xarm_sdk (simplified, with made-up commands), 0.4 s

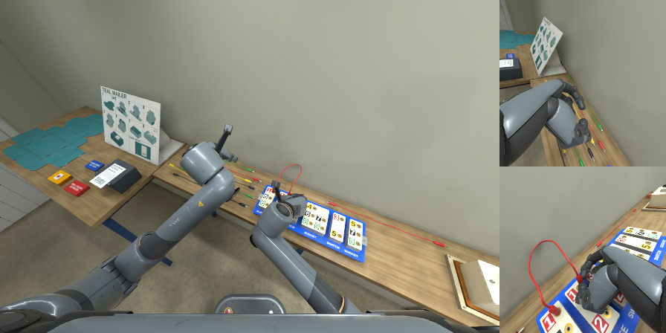R 477 -153 61, 71 11 -69, 2 -99 -14, 0, tips 18 35 108, 25 55 109, 6 45 63, -14 44 56. L 540 67 227, 46 -55 -70, -65 -75 16, 8, tips 17 -29 108, 25 -63 109, 6 -44 75, -13 -40 67. Base. Head 0 48. Camera 129 0 625, 67 0 -74, 0 -100 0
right.set_servo_cartesian([476.8, -152.7, 61.3, -168.7, -45.0, -6.8])
right.set_gripper_position(0)
right.move_thumb(17.8, 34.7, 108.2)
right.move_index(24.7, 55.4, 109.4)
right.move_middle(5.6, 45.3, 62.9)
right.move_ring(-13.6, 43.6, 56.1)
left.set_servo_cartesian([540.0, 67.2, 227.4, 167.3, -44.3, -31.9])
left.set_gripper_position(68)
left.move_thumb(17.2, -29.4, 107.8)
left.move_index(25.4, -63.2, 109.3)
left.move_middle(5.6, -44.0, 75.1)
left.move_ring(-13.1, -40.4, 66.8)
base.move(0.0, 0.0, 0.0)
head.move(-0.1, 47.9)

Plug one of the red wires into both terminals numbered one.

right.set_servo_cartesian([476.1, -152.7, 58.2, -168.7, -45.0, -6.8])
right.move_thumb(20.7, 47.9, 101.2)
right.move_index(23.7, 43.5, 101.5)
right.move_middle(5.6, 45.3, 62.3)
right.move_ring(-13.7, 43.6, 56.2)
left.set_servo_cartesian([540.0, 67.1, 227.2, 167.3, -44.4, -31.9])
left.move_thumb(17.1, -29.2, 108.0)
left.move_index(25.5, -63.9, 108.7)
left.move_middle(5.6, -44.1, 75.1)
left.move_ring(-13.4, -40.6, 66.7)
